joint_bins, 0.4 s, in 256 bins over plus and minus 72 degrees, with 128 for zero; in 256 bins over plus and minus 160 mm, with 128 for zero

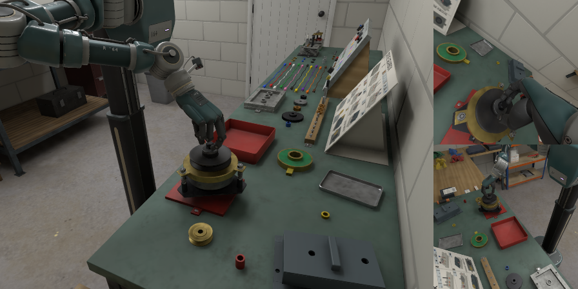R joints 76 84 -99 134 36 -60 76, 418 -273 163, 0 1 -100, 99 -15 0, 25, tips 15 26 124, 23 66 126, 6 67 125, -10 41 66, -22 39 59. Torso joints 825. Base. Camera 713 -848 534, -37 78 -51, 91 42 -2

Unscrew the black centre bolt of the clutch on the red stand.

127 96 133 118 148 61 213 31 128 134 128 128 121 127 128 122 128 128 128 128 128 128 128 129 128 128 128
